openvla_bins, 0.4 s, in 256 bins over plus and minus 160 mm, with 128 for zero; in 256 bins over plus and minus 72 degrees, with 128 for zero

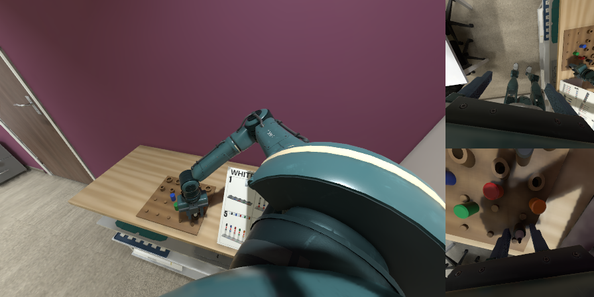R -115 279 630, 0 81 59, 97 -15 21, 39. L -372 135 131, 0 81 59, 61 -46 64, 110. Base. Head -52 36. Camera 629, 0 -81 -59

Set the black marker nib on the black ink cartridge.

128 129 129 128 128 128 45 128 128 128 128 128 128 255 128 128 128 128 128
